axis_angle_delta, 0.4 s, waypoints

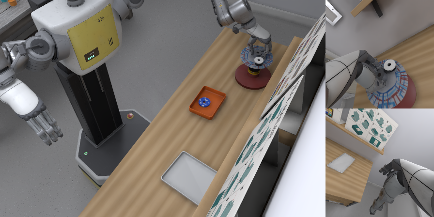R 443 -409 496, 0 0 -100, 100 0 0, 104, tips 9 -10 133, 25 112 135, 7 113 135, -11 113 131. L 580 534 164, 0 0 -100, -93 -37 0, 24, tips 15 -30 133, 26 -71 136, 6 -69 135, -11 -65 131. Base. Camera 1070 -522 1187, -46 41 -78, 73 68 -7

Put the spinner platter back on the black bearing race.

right position: 0.0 0.0 0.0; rotation: 0.84 0.54 -0.01 0.1
left position: -0.5 0.7 -1.2; rotation: 0.23 -0.15 0.96 0.6; gripper: 0.9; thumb: 0.2 -2.7 -0.9; index: -0.3 1.9 -0.6; middle: 0.1 0.8 -0.3; ring: 0.0 0.0 0.0
base: 0.0 0.0 0.0
